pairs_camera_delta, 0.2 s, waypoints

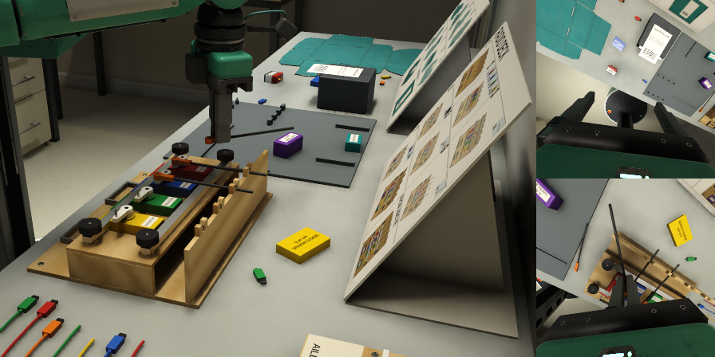R -67 -65 853, -3 91 42, 44 39 -81, 6. L 31 -503 1320, -4 90 43, 0 43 -90, 110. Base. Camera 431, 3 -90 -43

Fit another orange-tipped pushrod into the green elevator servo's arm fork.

R: position x=-36 y=+23 z=-50 rotation rx=-0.5 ry=+17.1 rz=+8.2 grip=-6 | L: position x=+0 y=+0 z=+0 | base forward=+0 left=+0 turn_left=+0.0
